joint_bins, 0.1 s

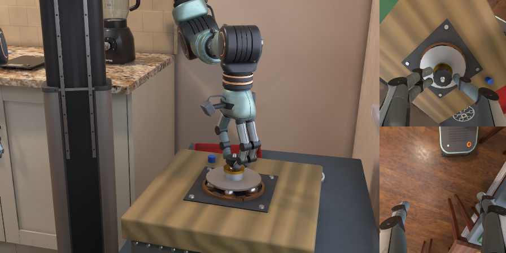R joints 13 -8 98 -8 -111 -91, 478 -197 206, 0 0 -100, 0 100 0, 126, tips 0 -75 146, 12 74 147, -12 74 147. L joints 17 16 85 16 -102 19, 508 346 173, 0 0 -100, -94 -35 0, 38, tips 0 28 146, 12 -27 147, -12 -27 146. Torso joints 886. Base. Camera 1406 94 561, -93 16 -33, 17 99 1

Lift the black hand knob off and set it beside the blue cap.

128 128 128 128 128 128 255 128 128 128 128 128 128 128 128 128 128 128 128 128 128 128 76 128 128 128 128 128 128 128 128 128 128 128 128 128
